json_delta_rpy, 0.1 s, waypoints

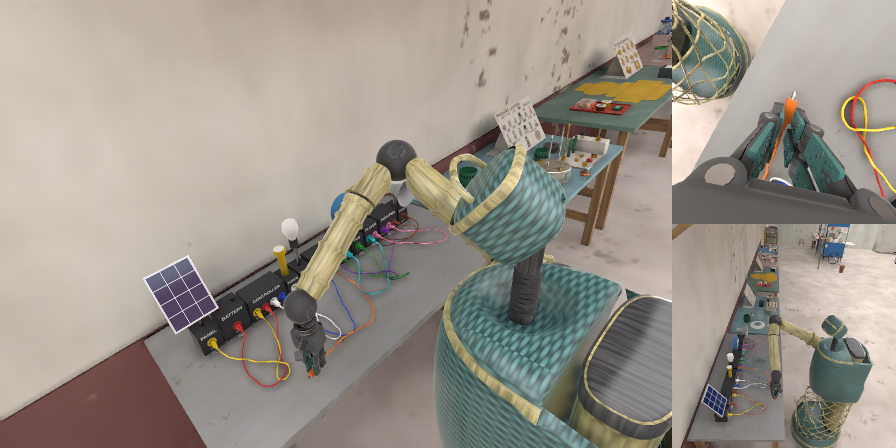R 513 193 66, 1 -1 -100, 95 31 0, 12. Base. Camera -154 532 976, 68 -51 -52, -66 -74 -14

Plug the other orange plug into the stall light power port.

{"arm": {"position": {"x": 28.7, "y": -32.0, "z": 53.6}, "rotation": {"roll": 0.0, "pitch": 0.1, "yaw": -14.1}, "grip": 0.00}, "base": {"forward": -0.1, "left": 0.0, "turn_left": 0.0}}
